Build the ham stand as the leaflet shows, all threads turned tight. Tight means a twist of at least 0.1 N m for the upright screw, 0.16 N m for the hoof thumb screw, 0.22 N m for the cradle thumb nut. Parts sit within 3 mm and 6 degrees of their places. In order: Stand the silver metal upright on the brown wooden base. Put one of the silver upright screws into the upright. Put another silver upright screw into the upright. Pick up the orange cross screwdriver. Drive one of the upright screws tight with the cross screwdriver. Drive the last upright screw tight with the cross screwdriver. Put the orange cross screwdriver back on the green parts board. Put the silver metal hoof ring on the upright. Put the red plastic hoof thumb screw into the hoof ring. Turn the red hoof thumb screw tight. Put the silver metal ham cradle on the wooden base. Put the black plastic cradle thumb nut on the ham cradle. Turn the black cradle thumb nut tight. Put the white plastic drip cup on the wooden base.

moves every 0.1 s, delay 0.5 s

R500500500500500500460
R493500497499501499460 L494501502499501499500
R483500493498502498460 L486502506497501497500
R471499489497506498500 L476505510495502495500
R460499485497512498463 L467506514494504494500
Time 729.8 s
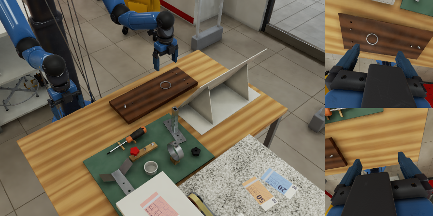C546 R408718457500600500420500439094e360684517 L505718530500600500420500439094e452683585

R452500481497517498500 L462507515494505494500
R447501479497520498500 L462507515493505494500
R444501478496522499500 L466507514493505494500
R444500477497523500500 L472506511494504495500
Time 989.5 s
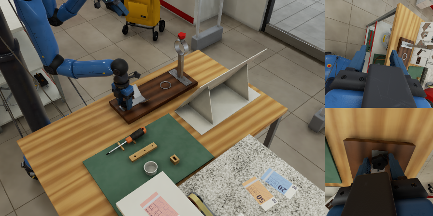C546 R456758503501600499409501542048e379709523 L451704625558582499558458430062e356708626

R500500499500443500500
R500500499500443500500
R500500500500443500500
R499500500500443500500
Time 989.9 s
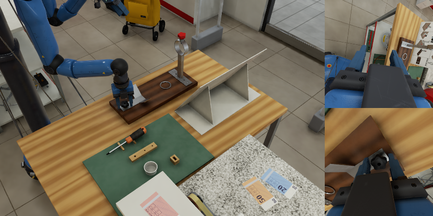C546 R456758503500600500410500457048e379709523 L451704625558582499558458430062e356708626

R500500500500443500500
R500500499499443500500
R500499499499443500500
R500499500500444501460
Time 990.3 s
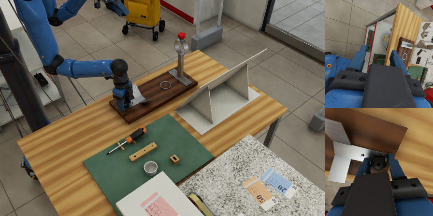C546 R456758503501600500476500403048e379709523 L451704625558582499558458430062e356708626

R501500500500443501460
R501500500500456500460
R500499500500480499500
R500499500500509499461
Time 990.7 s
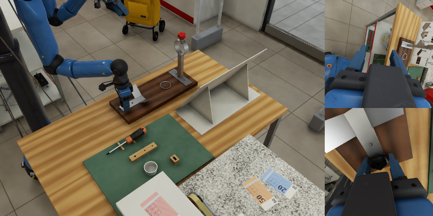C546 R456758503500600500560500420048e379709523 L451704625558582499558458430062e356708626

R500499500500537500500
R500499500500553499500
R500499500500558499500
R501499500500558500500
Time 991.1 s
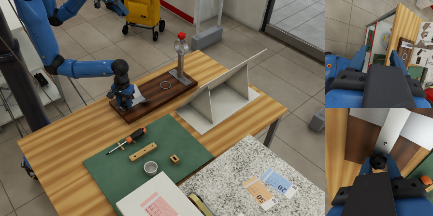C546 R456758503500600500595500469036e379709523 L451704625558582499558458430062e356708626

R501499500500558500500
R501499500500558500500
R501500499500558500500
R501499499500558500500
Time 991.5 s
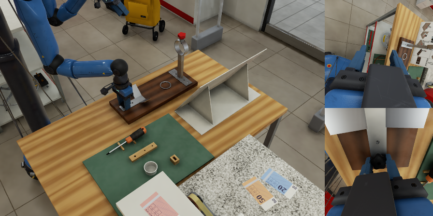C546 R455758503500600500552500414036e379709523 L451704625558582499558458430062e356708626

R501499499500557500500
R501499499500544500500
R501499499500521500500
hold
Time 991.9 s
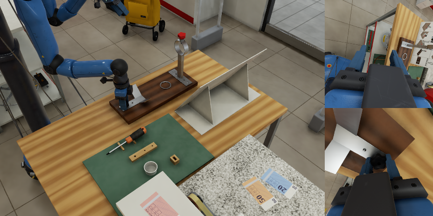C546 R455758503500600500465500406036e379709523 L451704625558582499558458430062e356708626

hold
R501499498500511500504
R501499498500522500500
R501499498500525500500
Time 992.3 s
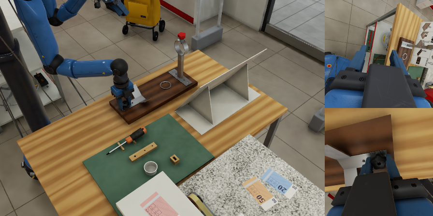C546 R455758503500600500417500444036e379709523 L451704625558582499558458430062e356708626

R501499498500525500500
R501499498500525500500
R500499498499525500500
R500499498499525500500
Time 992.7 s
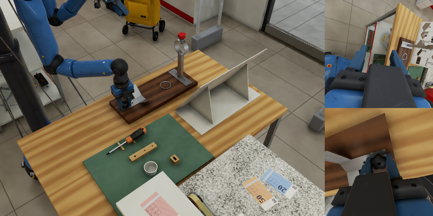C546 R456758504500600500409500459036e379709523 L451704625558582499558458430062e356708626

R500499498500525500500
R500499498500525500500
R500499498499524500500
R500499498499515500500
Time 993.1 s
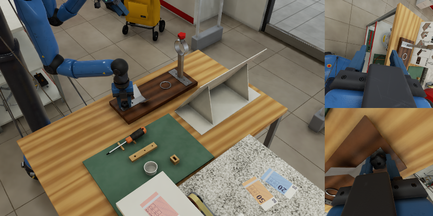C546 R456758504500600500400500497036e379709523 L451704625558582499558458430062e356708626

hold
hold
R500499498500512500500
R500499498500523500500
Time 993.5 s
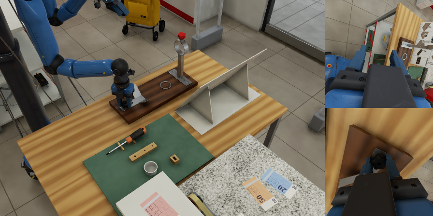C546 R456758504500600500406500533036e379709523 L451704625558582499558458430062e356708626

R500499498500526500500
R500499499500526500500
R500499499500527500500
R501499499500525500504
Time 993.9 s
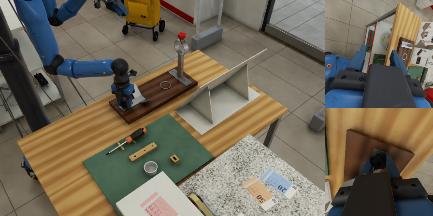C546 R456758503500600500410500543036e379709523 L451704625558582499558458430062e356708626

R501499500500517499500
R501499500499507499504
hold
hold
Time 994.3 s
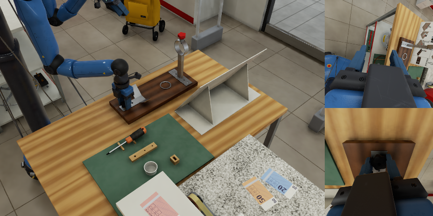C546 R456758503500600500432500573038e379709523 L451704625558582499558458430062e356708626

hold
hold
R501499500500501500519
hold
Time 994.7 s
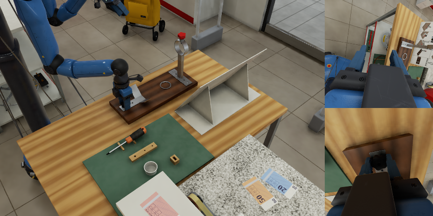C546 R456758503500600500442500582037e379709523 L451704625558582499558458430062e356708626

hold
hold
R499496500
R499488500
R502481495500499500500
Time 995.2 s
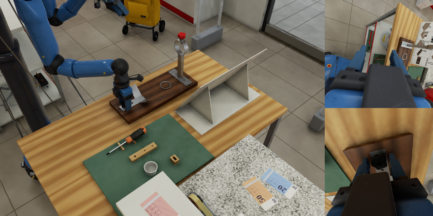C546 R456758503500600500443500582056e380709523 L451704625558582499558458430062e356708626

R505476486500496500500
R510478473498489502526
R516484457497479503500
R519491447496471504500
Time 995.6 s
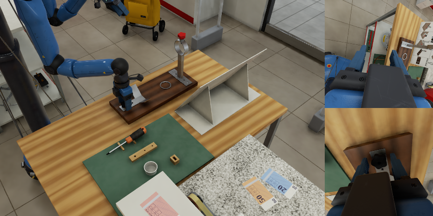C546 R456755503500600500443500582056e379709523 L451704625558582499558458430062e356708626

R520496443494468504500
R521499442493467503500
R522500443493467503500
R522500443493466502500
